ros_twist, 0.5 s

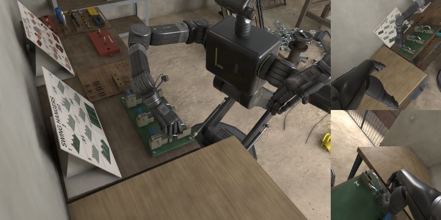R 523 65 63, -1 8 -100, -15 99 8, 12, tips 17 28 107, 18 66 108, 6 44 74, -10 40 66, -22 39 60. L 326 366 311, 0 0 -100, -87 49 0, 96, tips 15 12 123, 21 -106 124, 4 -106 125, -13 -107 122, -28 -104 102. Base. Camera 999 546 861, -48 -52 -71, -75 67 2

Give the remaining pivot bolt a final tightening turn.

right_twist: {linear: {x: -0.004, y: 0.000, z: 0.001}, angular: {x: 0.00, y: 0.00, z: 0.72}}
right_gripper: {position: 0.012}
right_thumb: {thumb_x: 0.000, thumb_y: 0.000, thumb_z: 0.000}
right_index: {index_x: 0.000, index_y: 0.000, index_z: 0.000}
right_middle: {middle_x: 0.000, middle_y: 0.000, middle_z: 0.000}
right_ring: {ring_x: 0.000, ring_y: 0.000, ring_z: 0.000}
right_little: {little_x: 0.000, little_y: 0.000, little_z: 0.000}
left_twist: {linear: {x: 0.000, y: 0.000, z: 0.000}, angular: {x: 0.00, y: 0.00, z: 0.00}}
left_gripper: {position: 0.096}
left_thumb: {thumb_x: 0.000, thumb_y: 0.000, thumb_z: 0.000}
left_index: {index_x: 0.000, index_y: 0.000, index_z: 0.000}
left_middle: {middle_x: 0.000, middle_y: 0.000, middle_z: 0.000}
left_ring: {ring_x: 0.000, ring_y: 0.000, ring_z: 0.000}
left_little: {little_x: 0.000, little_y: 0.000, little_z: 0.000}
cmd_vel: {linear: {x: 0.000, y: 0.000}, angular: {z: 0.000}}
